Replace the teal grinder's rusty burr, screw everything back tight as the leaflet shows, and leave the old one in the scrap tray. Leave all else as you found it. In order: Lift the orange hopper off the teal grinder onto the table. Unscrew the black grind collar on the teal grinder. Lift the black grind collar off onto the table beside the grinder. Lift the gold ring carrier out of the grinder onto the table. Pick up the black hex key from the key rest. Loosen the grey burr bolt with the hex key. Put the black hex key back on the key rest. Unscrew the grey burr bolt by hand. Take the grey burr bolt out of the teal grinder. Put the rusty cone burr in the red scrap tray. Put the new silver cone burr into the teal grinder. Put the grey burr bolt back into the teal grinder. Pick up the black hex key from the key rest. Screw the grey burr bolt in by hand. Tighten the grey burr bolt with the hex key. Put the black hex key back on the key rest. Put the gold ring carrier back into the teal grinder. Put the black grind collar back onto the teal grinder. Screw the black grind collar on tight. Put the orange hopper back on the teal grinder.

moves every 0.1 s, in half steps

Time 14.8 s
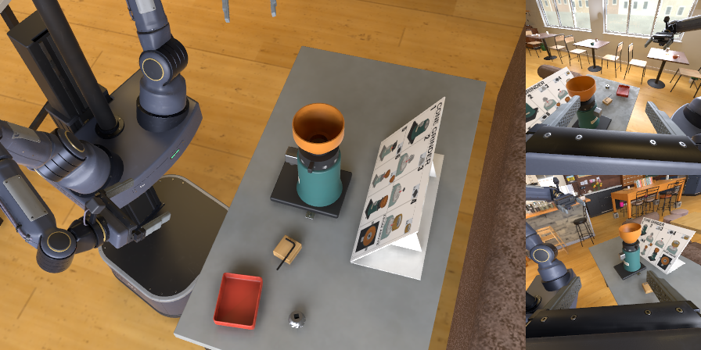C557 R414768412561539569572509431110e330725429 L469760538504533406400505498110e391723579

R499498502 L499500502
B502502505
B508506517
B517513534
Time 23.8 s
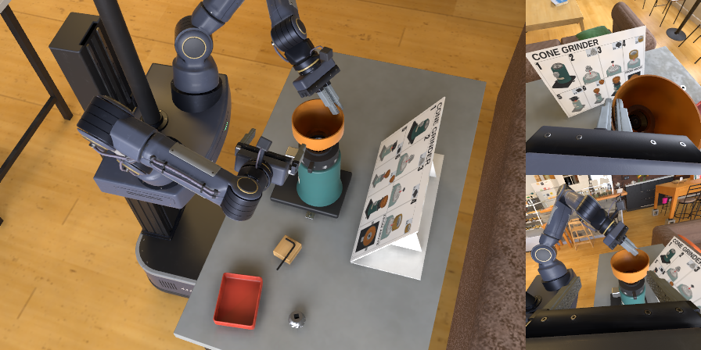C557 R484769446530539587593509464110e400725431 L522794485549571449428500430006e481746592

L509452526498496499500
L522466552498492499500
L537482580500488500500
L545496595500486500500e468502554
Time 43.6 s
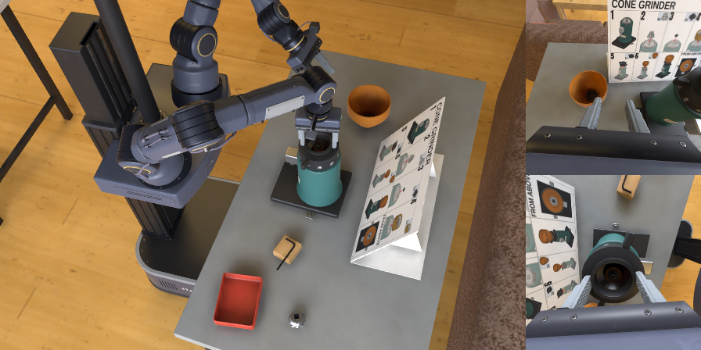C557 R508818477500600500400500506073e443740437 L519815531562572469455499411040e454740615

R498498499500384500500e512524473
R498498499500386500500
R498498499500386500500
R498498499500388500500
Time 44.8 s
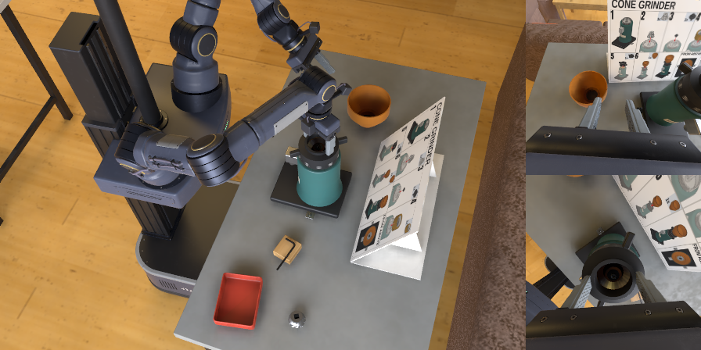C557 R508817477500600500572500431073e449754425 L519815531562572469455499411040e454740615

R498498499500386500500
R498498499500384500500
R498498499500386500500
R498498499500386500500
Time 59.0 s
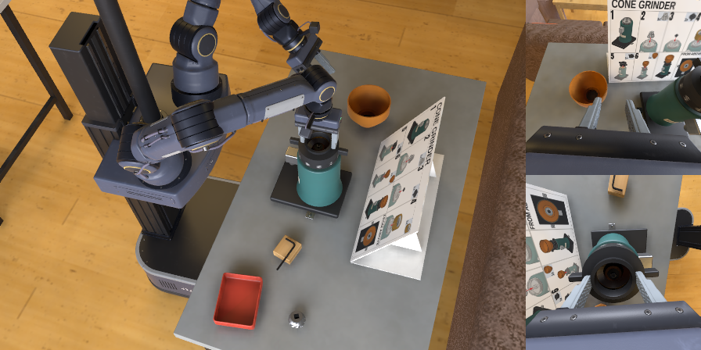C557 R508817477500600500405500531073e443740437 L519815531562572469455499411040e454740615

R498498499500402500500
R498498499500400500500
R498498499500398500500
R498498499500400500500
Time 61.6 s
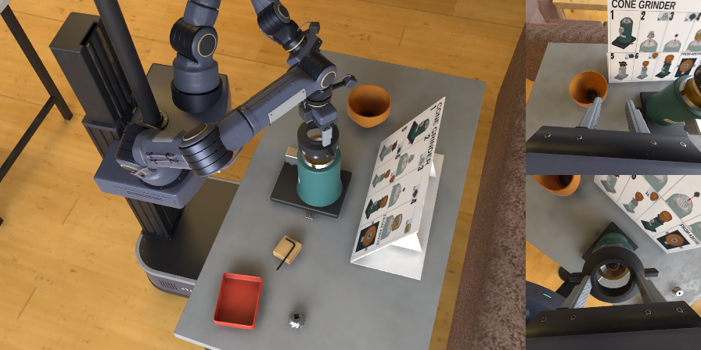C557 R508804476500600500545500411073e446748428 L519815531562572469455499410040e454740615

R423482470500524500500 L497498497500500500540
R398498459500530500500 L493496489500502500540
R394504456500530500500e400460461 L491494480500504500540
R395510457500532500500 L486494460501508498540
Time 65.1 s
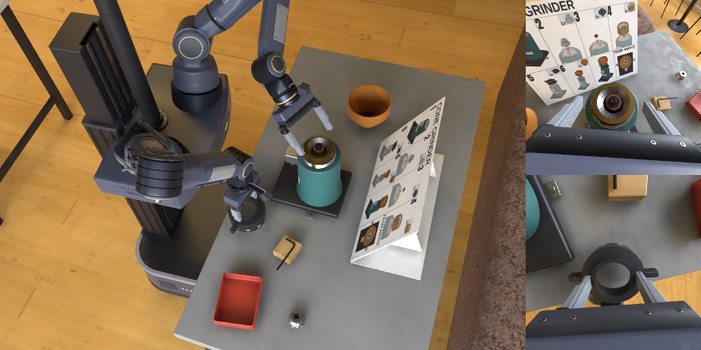C557 R455862455499600501447500415073e424746412 L507818478548573452429500430101e489752581

R499516502 L512530486500500500500
R497520503 L510526488
R497516503 L506518492e515522492
R497510500 L503510497
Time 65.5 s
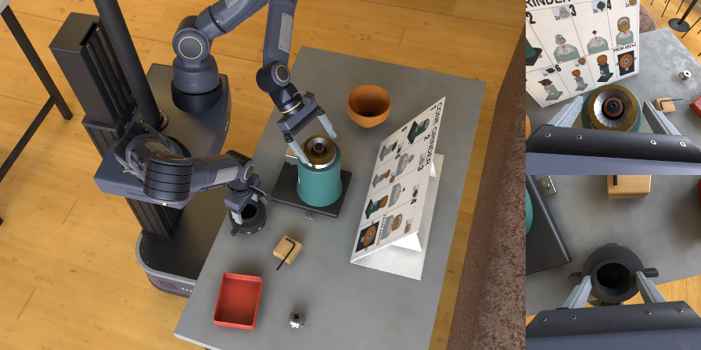C557 R455866455500600500447500415073e428748411 L509823475548573451429500430101e493756578

L500504500
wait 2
R499500502500500500521 L499498502500500500460
L499498502500500500460
L499498502500500500460
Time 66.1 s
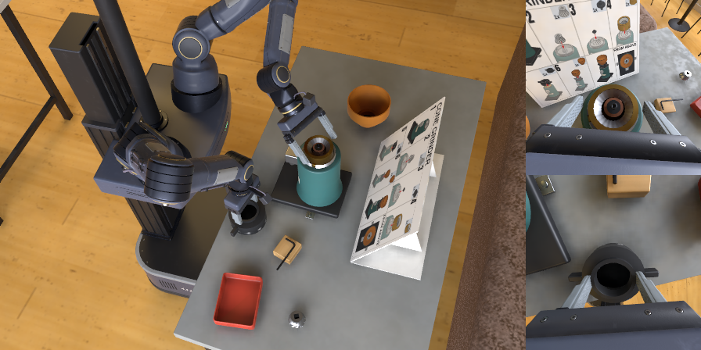C557 R455866455500600500447500415073e428749411 L510823475548573451429500430097e493757577

hold
L499498502500500500460
L499498502500500500460
R499496502 L499496502500500500490
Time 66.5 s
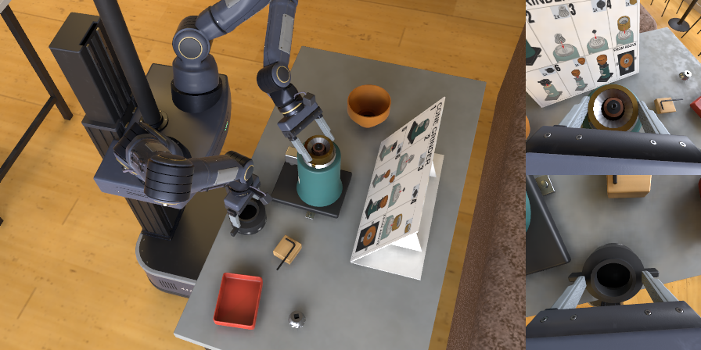C557 R455866455500600500447500415094e428749411 L510823475548573451429500430079e493757577

R499486502 L499490502500500500490
R499474502 L499478502498500499490
R499452502 L497462500
R498440499501498498460 L496452502
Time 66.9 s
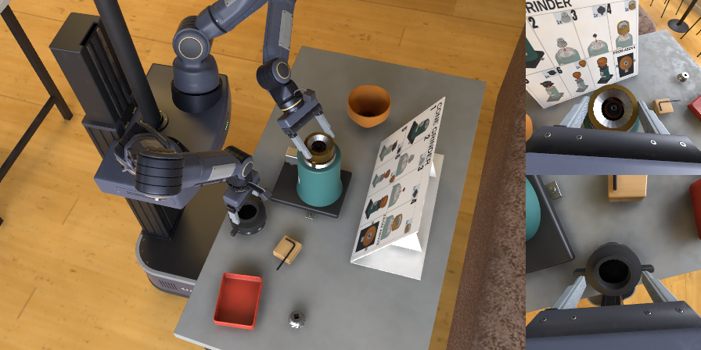C557 R455859455500600500448500415094e424745412 L510819475548573451429500430078e492755578

R503446490504490498460 L496444502
R511466481508482496460 L498446509
R520486470512474495500 L503458534500496500500e476480535
R522500464515470494460 L506474568500492500500e468480560
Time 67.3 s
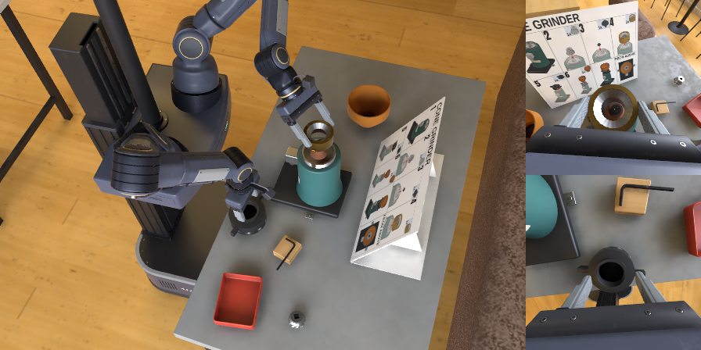C557 R458853450502600507460507409066e413740412 L510810479549573452430500429078e487749582

R523504460516466493460 L507492597500490500500e455480579
R523506460516464493466 L507504610501488498500e442478585
R521506460515464492500 L507518604501488498500
R522506461515464492500 L507530594500486500500
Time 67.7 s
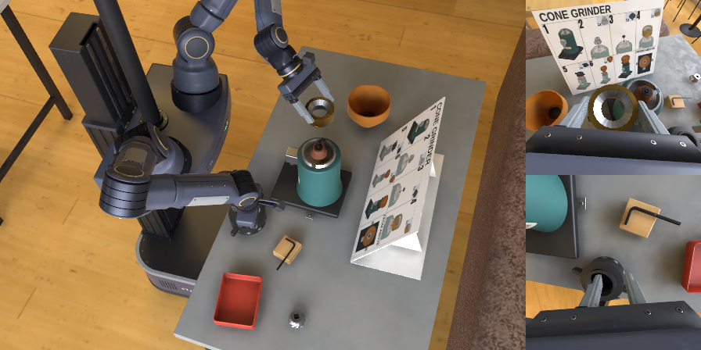C557 R463855442504598519484520403030e406748404 L512812500553573456436500423078e476745599

R521506460516466493500 L506546578500486500500
R523506460516466493500 L505562566500488500500e496520533
R521506460516464493500 L503580549500488500500e529544519
R521506463514464493500 L503594537500488500500e553566508
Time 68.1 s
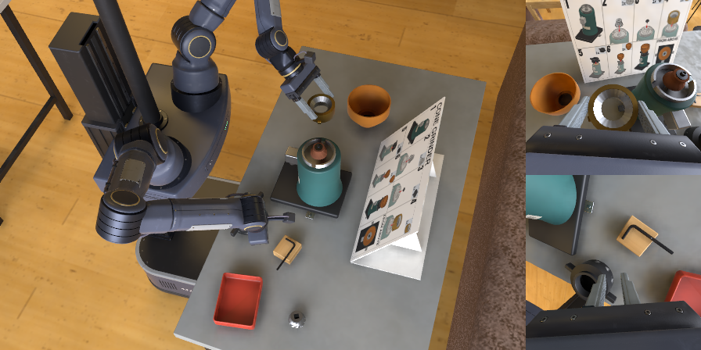C557 R467856434502595532510531406025e402758395 L514826513556573461443500418078e475749606

R521506460516464493500 L500606528500486500500e567584501
R522504461516466493500 L499608523500488500500e567598498
R519506459515466494500 L498608522500488500500
R521504460514466493500 L499604523500488500500
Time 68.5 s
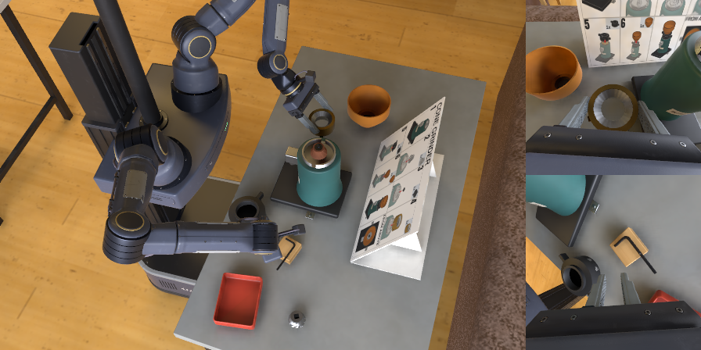C557 R472857425497591542534540415025e402770390 L514849517559573467451500413078e488768606

R521506460515464492500 L498598522500488500500
R519504461516464493500 L499582517500490500500
R519506459516464493500 L497558513
R519504459515466494500 L499532510500496500500
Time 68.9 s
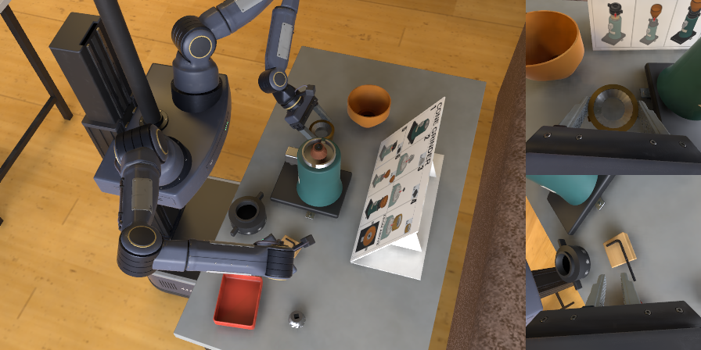C557 R476859416490586551556547431025e406781387 L514865520561573470456500410078e494786606

R516504462515468494500 L498514506
R514504467512470495500
R511504475509478495500
R507500485505486497500
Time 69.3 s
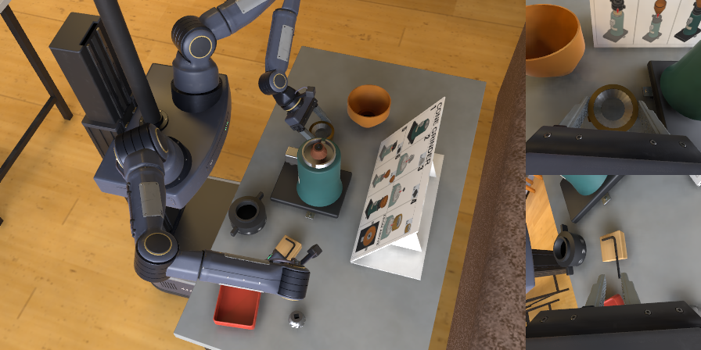C557 R479860410484581556569550447025e413790387 L514866521561573471457500410078e495788606

R502498494 L499496502500500497500
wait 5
L499498502
hold
hold
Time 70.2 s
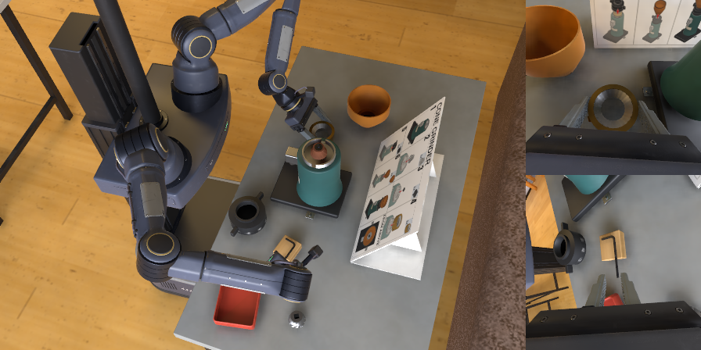C557 R479859409483581556569550448025e415790387 L514866521562573471457500410078e495788606

hold
R498512506500498500500 L499502502
R497526513500496500500 L499508502
R495538522500496500500 L497516503
R495542525 L497518503
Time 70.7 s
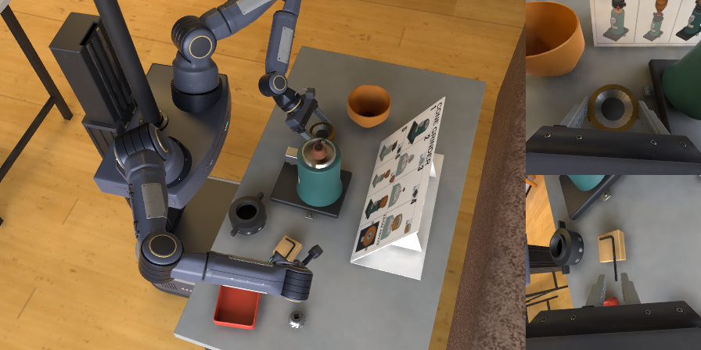C557 R479864411482581555570550450025e415793387 L514868521562573471457500410078e495790606

R492540522 L497514500499500502500
R493532520 L500508500499500502522
R493524515 L499504502
R495514509
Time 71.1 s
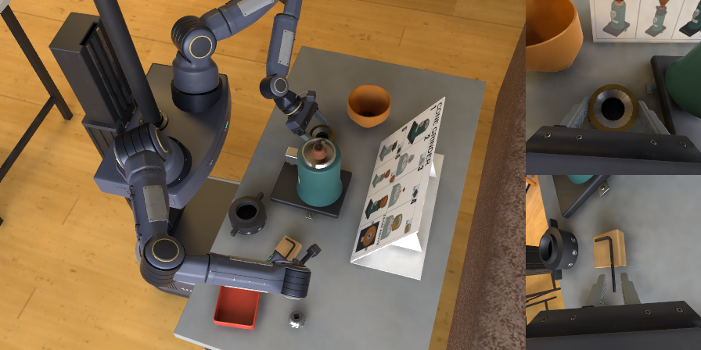C557 R478871415482581555571550450025e415796387 L515871521561573470457500410078e495793606

R496506505
hold
hold
R499498502500498500476
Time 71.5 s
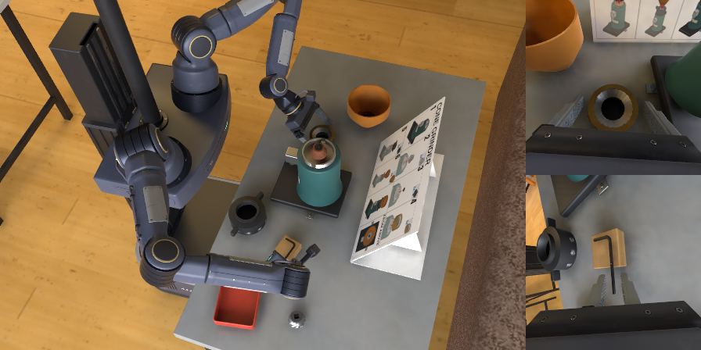C557 R478872416482581555570550450025e415797387 L514871521561573470457500410100e495793606

hold
hold
hold
hold
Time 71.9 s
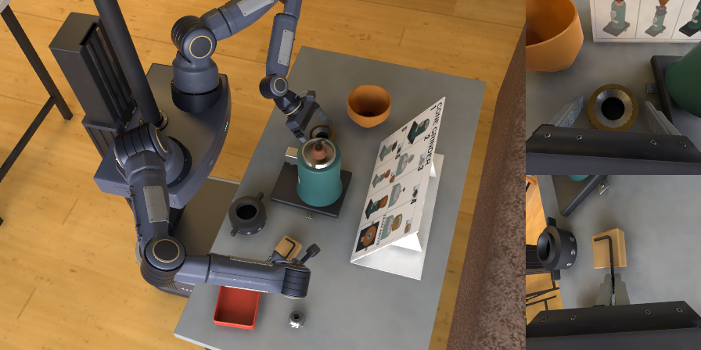C557 R478872416481581555571550451004e416797387 L514871521561573470457500410100e495793606

hold
R499496502
R499482502
R499466502498500499500
R500444503498500496500
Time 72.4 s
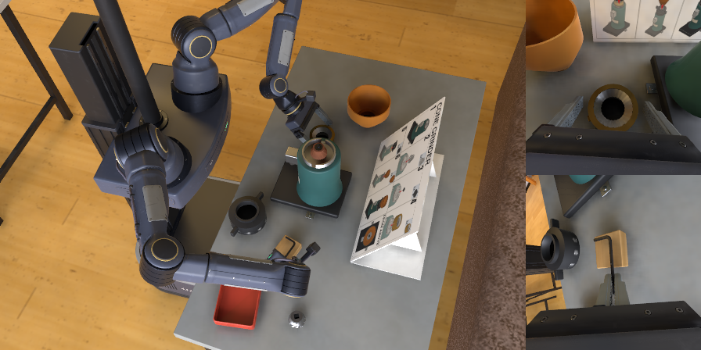C557 R478869416481581555571550450004e415795387 L514871521561573470457500410100e495793606

R502430501498498493500 L499496502
R506422505496492483500 L495490503
R509426511495488472500 L488482505
R513426513494486466500e462460499 L481466510
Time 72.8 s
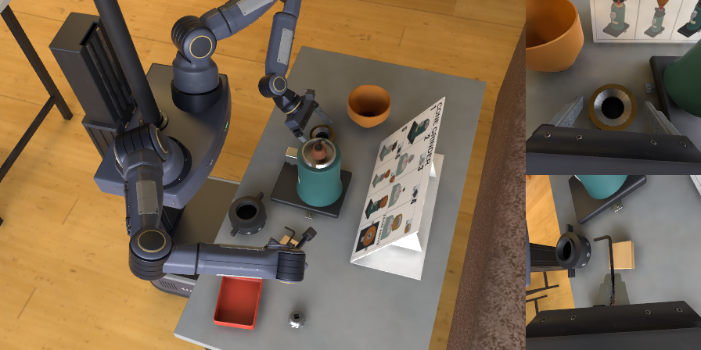C557 R479855417488585552578540452004e410785387 L513869521561573470457499410100e495791606

R514426514494486464500e459466499 L473450514
R514426514494486464500e459466502 L469436516e480448515
R514426514492486462500e458466504 L470424514500502497460e473432517
R513426513491486464500e461470504 L481412507498504496460e462412515
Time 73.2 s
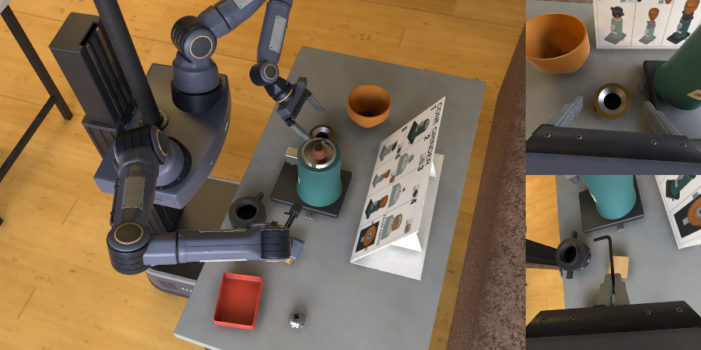C557 R483840419506588547590515459004e401777387 L508857524562573470456500410100e491780609

R514424514492486462500e462472505 L492400501497508495460e447394516
R516426516494486464500e465478505 L499394494497510495500e432388516
R517428517492486462500 L506388492495510493460e415384515
R519434521492486462500 L509386492495510493465e399388509
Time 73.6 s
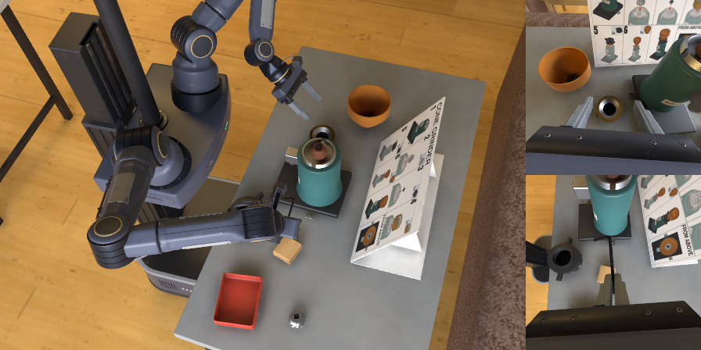C557 R486825422525587543594488469004e394772389 L507836523562570464451499413061e477758613

R522438526492486462500 L509386492496510492500e388392503
R526446535492486462500 L506396492496510492500e389408496
R528454539492486462500 L506414492497510495500e400428489
R531462544492484462500 L505438497497506497500e428452489
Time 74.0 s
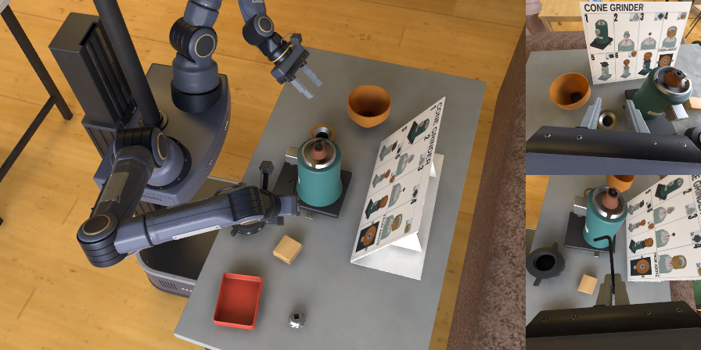C557 R491814429543580541590462480004e390772389 L509815521563566459445500416040e455738612

R534470549494486464500 L504460498497504497500e455472491
R539476556492486462500 L501480498
R541482563492486462500
R541486566492484462500
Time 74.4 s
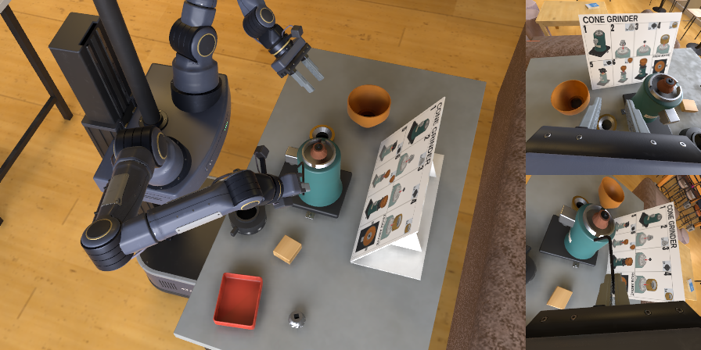C557 R500809439558570542579439492004e392774388 L510809521563565457444499417040e449734611

R543488564491486464500 L497500503
R544488566492486462500
R541488566492486462500
R537496559494488466500
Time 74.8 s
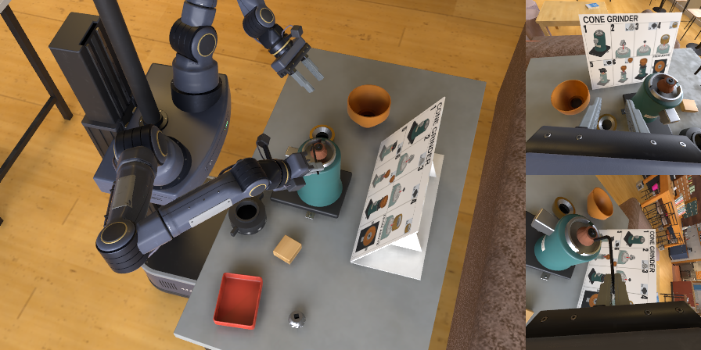C557 R509807453570555545561420503004e400777387 L510810521563565457444499417040e449734611

R529504550495490472500
R517516530496494483500
R504524511
R497518503
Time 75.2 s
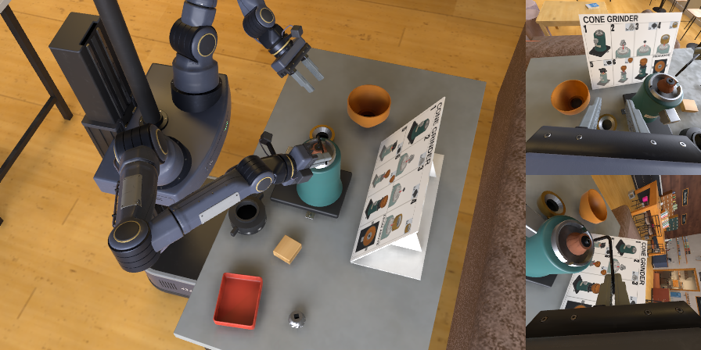C557 R513809459575547547549413509004e405777388 L510810521563565457444499417040e449734611

R497506500500500500500
hold
hold
R499500502
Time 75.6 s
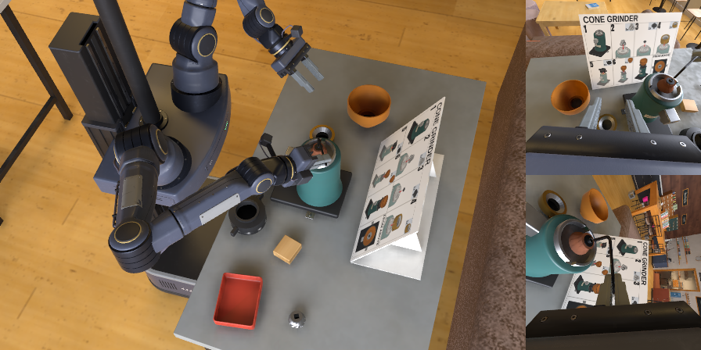C557 R513810459575547547549413509004e405778388 L510810521563565457444499417040e449734611

R500504503
R500506503501498498500
R500508503
R499506502
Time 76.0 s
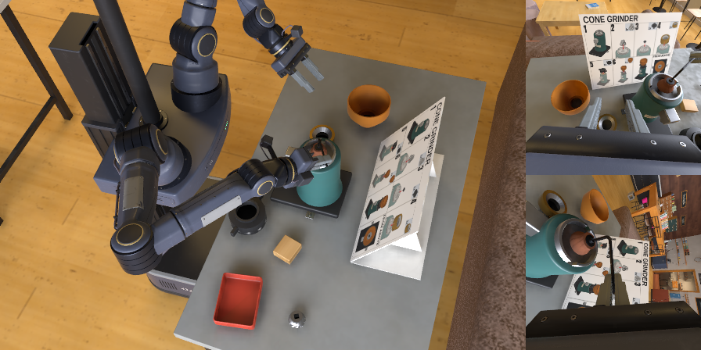C557 R514812460574546548549413509004e405779387 L510810521563565457444499417040e449734611

R499506502
R499506502
R497506500
R497506500
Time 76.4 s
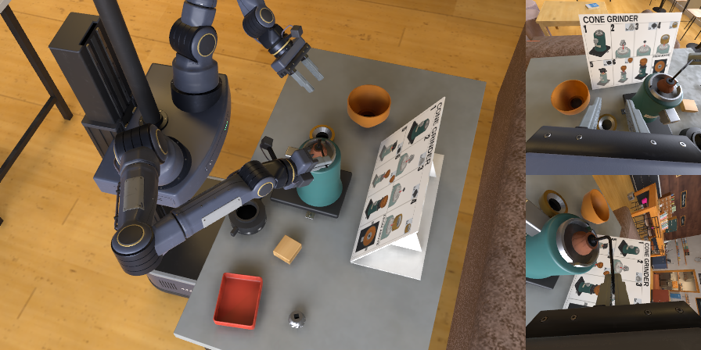C557 R514813460574546548549413508004e406780387 L510810521563565457444499417040e449734611

hold
hold
R507500504497486500500
R516500506497472500500
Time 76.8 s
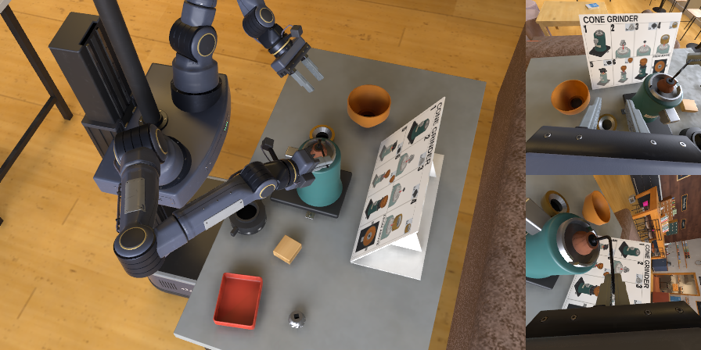C557 R515813460571547552548413512004e406782387 L510809521563565457444499417040e449734611

R521502509499464502500
R519500511500464500500
R518500513498464499500
R520500514500464497500
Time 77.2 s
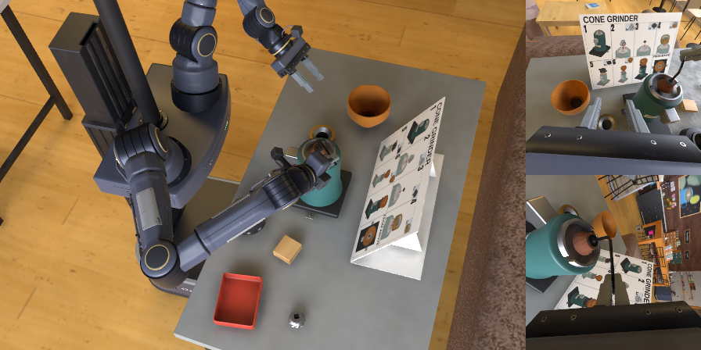C557 R518813462557547567545414522004e416801387 L510810521563565457444499417040e449734611

R518500515500464497500
R517502517498464499500
R516500516498466499500
R513500516498468499500 L497498500500500500486
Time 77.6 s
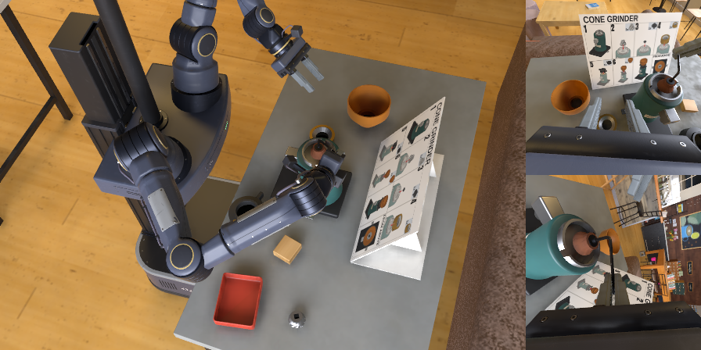C557 R522813465535546581537413533004e429809392 L510810521563565457444499417040e449734611

R503500505497490497500 L498498493504504501500
R495500496497514497500 L497498485507508504500
R494494492498518499500 L497498472512514507500
R495486496 L498498462519520511500
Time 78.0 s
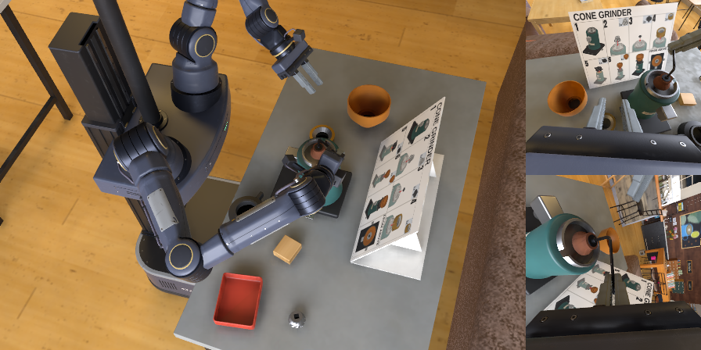C557 R521813465539546580538413532004e428808392 L510809518559568457439502421026e451734609

R498466499 L499500452523526514500
R497450497 L497500448526528516500
R491458492501504508500 L494500448526528516500
R483484486500508518500 L493498450527528515500
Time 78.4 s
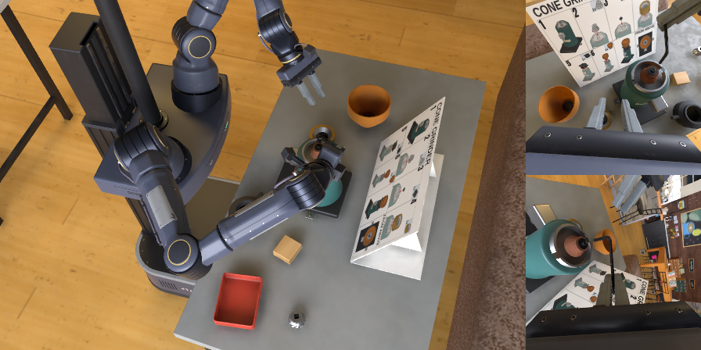C557 R521806464539548579542415532004e429803392 L509810506541583461423508436026e467740604

R476512475501512527500 L495498449527528515500
R470534470503512534500 L497498451525528513500
R467544465502514538500 L497498451524528515500
R469544466502514538500 L497496451524528515500
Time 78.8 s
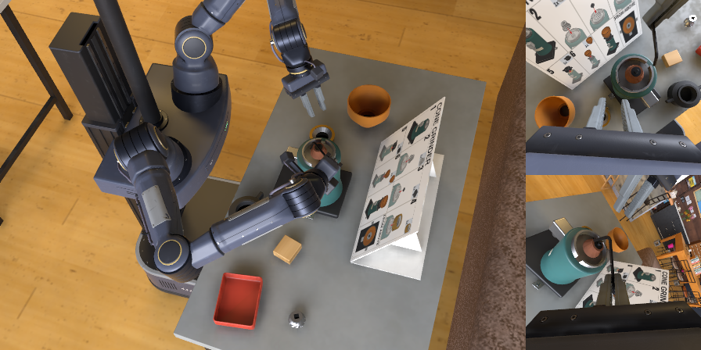C557 R515813457533556576564427525004e424800390 L509809495525592471411509455026e481746592

R467544467499514538500 L495496449527528515500
R467542467500514537500 L496496452527528515500
R466544466500516537500 L497496451527528515500
R466544466502516538500 L499496452524528515500
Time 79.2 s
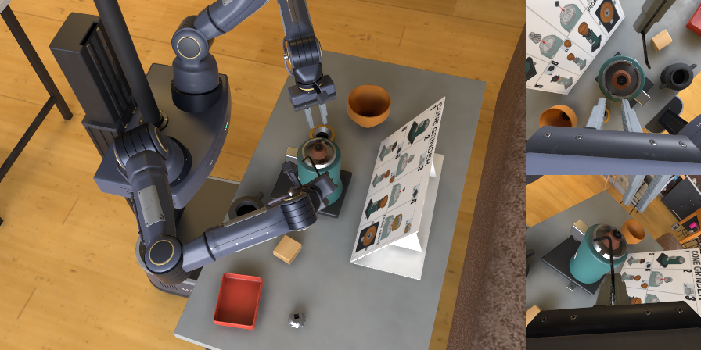C557 R508822450526563573583447517004e419798388 L508809485510598486403506476026e491752574

R469544466499516538500 L499496455524526515500
R469542469500514537500 L499494460521522512500
R469542469499516536500 L497496472516518508500
R467542467499518536500 L497498482512512505500
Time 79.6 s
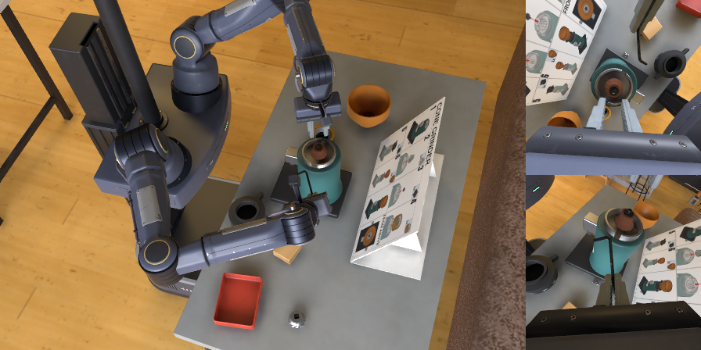C557 R503830444518567572594467508004e416796387 L508808478501600498401500490026e493756556

R467542467496518536500
R467542467495518535500
R469542466493520536500 L499498504
R469542466493520533500
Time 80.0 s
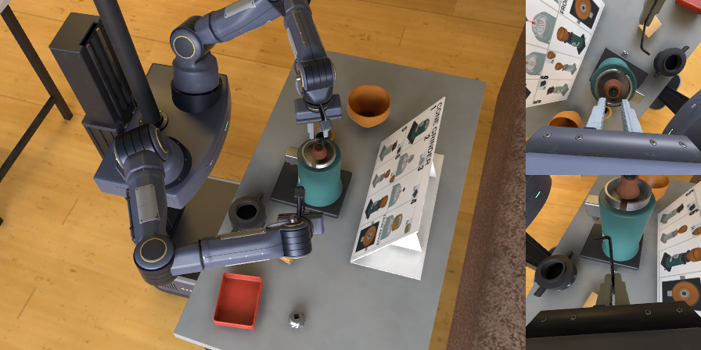C557 R496840436508573568600495493004e413794387 L508808477500600500400500492026e493757553

R469542466492520532500
R467542467492520532500
R469542469490522534500
R467542467489522532500
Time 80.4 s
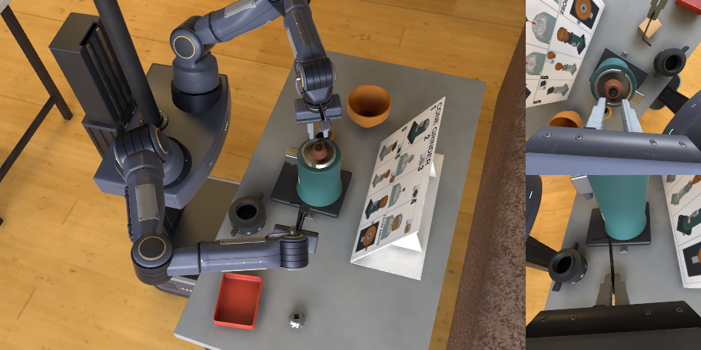C557 R490848429501577563597515480004e412792386 L508808476500600500400500492026e493757553

R469542466489520532500
R469542466489520532500
R470542467490522534500
R467540467489522532500
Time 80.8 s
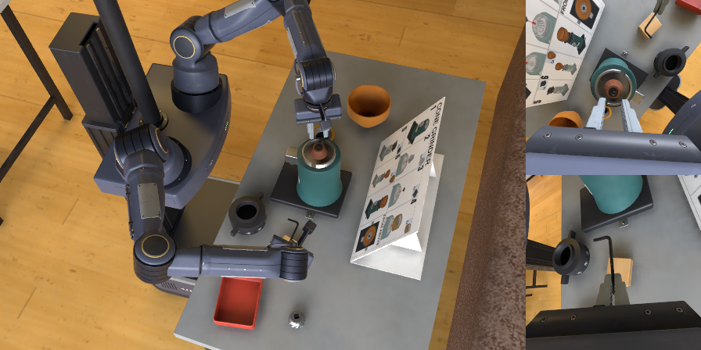C557 R483858421490581558584537462004e413791387 L508808476500600500400500492026e493757553

R467540467490520531500
R470540470491520529500
R480540481493514520500
R490534494497506510500
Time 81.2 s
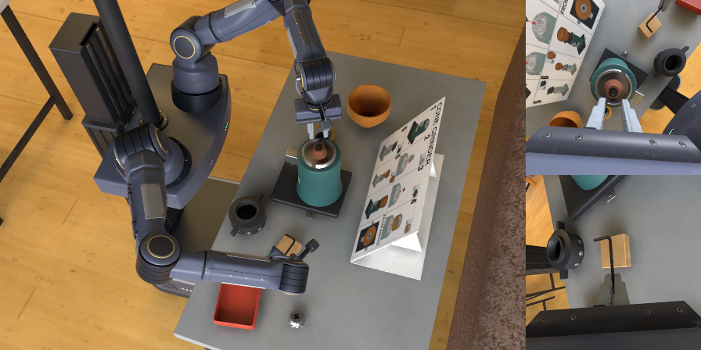C557 R478866416483582555572548451004e414792387 L508808476500600500400500492026e493757553

R496520502
hold
R499498502498500499500
R499498502
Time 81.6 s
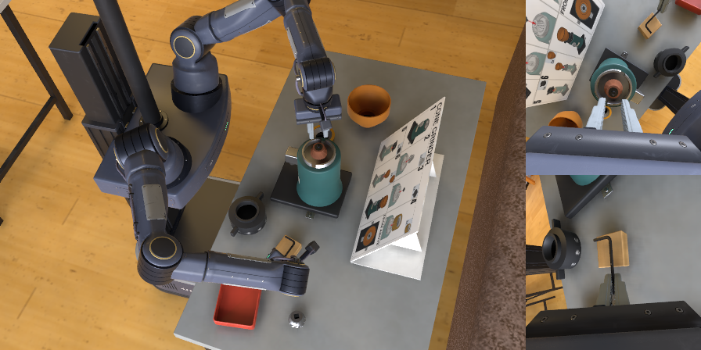C557 R478869416482582555571549450004e415793387 L508808476500600500400500492026e493757553

R499500502
R500508503
R500514503
R500514503
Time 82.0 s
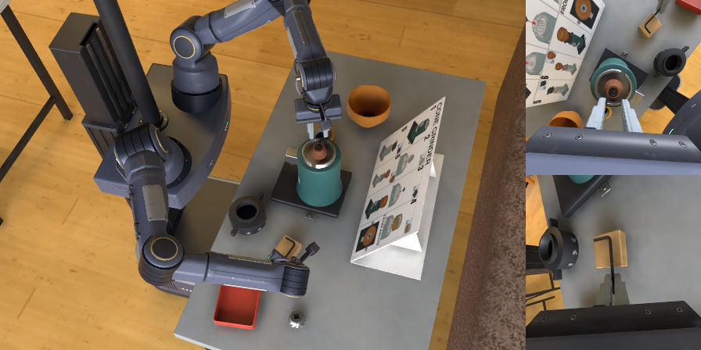C557 R478871416482582555571549450004e415794387 L508808476500600500400500492026e493757553

R499510502498500499520 L499500502
L500512503
L500526503
L500536503
